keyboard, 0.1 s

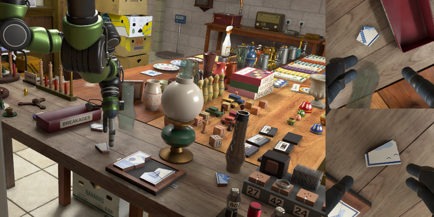R -143 535 1135, 0 100 8, -25 -8 97, 78, tips 0 -48 145, 12 47 147, -12 47 147. L -205 434 1372, 0 100 -2, -31 2 95, 66, tips 0 42 145, 12 -41 147, -12 -41 147. Base. Camera 1380, 3 34 94, 100 -9 0

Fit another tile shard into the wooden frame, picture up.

R> a4 w2 k1 q3 L> r1 w7 e2
